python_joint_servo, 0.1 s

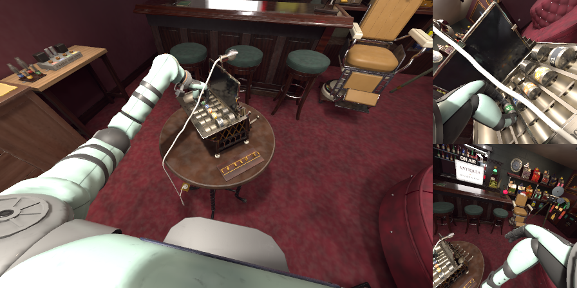R joints 153 74 -81 99 -115 128 -122, 305 -150 667, 27 40 -87, 82 -57 0, 81, tips 13 -10 103, 18 89 104, 3 90 105. L joints 49 33 -17 78 90 -92 5, 581 173 185, 5 -6 -100, -65 75 -8, 8, tips 14 -25 104, 14 -53 105, 6 -38 52. Torso joints 413. Base. Head 11 52. Camera 69 14 588, 60 12 -79, 19 -98 0
right.servo_j([2.678, 1.286, -1.420, 1.728, -2.012, 2.242, -2.128])
right.gripper.move(0.081)
right.move_thumb(0.013, -0.010, 0.103)
right.move_index(0.018, 0.089, 0.104)
right.move_middle(0.003, 0.090, 0.105)
left.servo_j([0.862, 0.570, -0.305, 1.366, 1.567, -1.612, 0.088])
left.gripper.move(0.008)
left.move_thumb(0.014, -0.025, 0.104)
left.move_index(0.014, -0.053, 0.105)
left.move_middle(0.006, -0.038, 0.052)
torso.move(0.413)
base.move(0.000, 0.000, 0.000)
head.move(0.192, 0.909)

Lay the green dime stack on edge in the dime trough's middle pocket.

right.servo_j([2.676, 1.285, -1.420, 1.726, -2.013, 2.241, -2.128])
left.servo_j([0.862, 0.568, -0.307, 1.360, 1.566, -1.611, 0.086])
left.gripper.move(0.000)
left.move_thumb(0.014, -0.033, 0.102)
left.move_index(0.014, -0.046, 0.103)
left.move_middle(0.005, -0.038, 0.052)
